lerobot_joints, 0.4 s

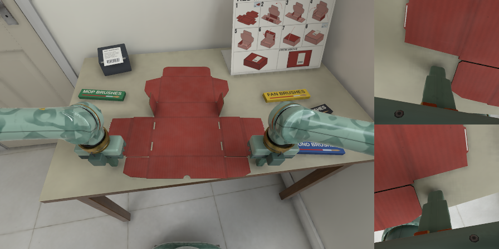R joints 64 53 -83 120 92 -99 98, 385 -223 19, 0 0 -100, 0 -100 0, 0. L joints 85 53 -108 120 90 -82 96, 385 224 19, 0 -1 -100, 0 -100 1, 0. Torso joints 289. Base. Head 0 55. Camera 158 0 543, 57 0 -82, 0 -100 0
{"right_j1.pos": 64.4, "right_j2.pos": 53.2, "right_j3.pos": -82.7, "right_j4.pos": 120.0, "right_j5.pos": 92.0, "right_j6.pos": -99.3, "right_j7.pos": 97.8, "right_grip.pos": 0, "left_j1.pos": 85.0, "left_j2.pos": 52.9, "left_j3.pos": -107.6, "left_j4.pos": 120.2, "left_j5.pos": 90.4, "left_j6.pos": -82.1, "left_j7.pos": 96.4, "left_grip.pos": 0, "t1.pos": 288.5, "forward.pos": 0.0, "left.pos": 0.0, "turn_left.pos": 0.0, "pan.pos": 0.0, "tilt.pos": 54.9}

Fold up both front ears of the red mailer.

{"right_j1.pos": 63.9, "right_j2.pos": 50.5, "right_j3.pos": -83.3, "right_j4.pos": 118.4, "right_j5.pos": 91.0, "right_j6.pos": -99.4, "right_j7.pos": 99.1, "right_grip.pos": 0, "left_j1.pos": 83.8, "left_j2.pos": 50.0, "left_j3.pos": -107.7, "left_j4.pos": 118.9, "left_j5.pos": 89.5, "left_j6.pos": -82.0, "left_j7.pos": 98.3, "left_grip.pos": 0, "t1.pos": 288.5, "forward.pos": 0.0, "left.pos": 0.0, "turn_left.pos": 0.0, "pan.pos": 0.2, "tilt.pos": 55.0}
